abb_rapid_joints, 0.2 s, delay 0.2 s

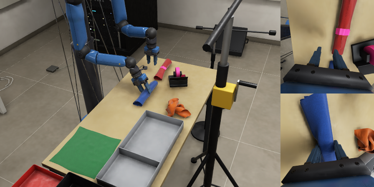R joints -14 -9 95 -7 -60 106, 468 -144 28, 46 0 -89, 89 0 46, 43. L joints -21 -1 106 0 -105 -68, 400 90 106, -1 0 -100, 100 0 -1, 40. Torso joints 844. Base. Camera 1190 -1476 1165, -40 69 -60, 89 46 -6
T_ROB_R: MoveAbsJ [-14.0,-9.1,95.3,-7.1,-59.8,106.2], vmax, fine, tool0;
T_ROB_R: g_MoveTo 43.4;
T_ROB_L: MoveAbsJ [-21.3,-1.4,106.1,0.2,-105.0,-68.5], vmax, fine, tool0;
T_ROB_L: g_MoveTo 40.1;
Set_torso [844.3];
Set_base [0.0,0.0,0.0];

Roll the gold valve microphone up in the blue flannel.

T_ROB_R: MoveAbsJ [-14.7,-10.2,95.3,-9.2,-55.8,107.9], vmax, fine, tool0;
T_ROB_R: g_MoveTo 36.3;
T_ROB_L: MoveAbsJ [-21.3,-1.3,106.0,0.3,-105.0,-68.5], vmax, fine, tool0;
Set_base [0.1,0.0,0.0];
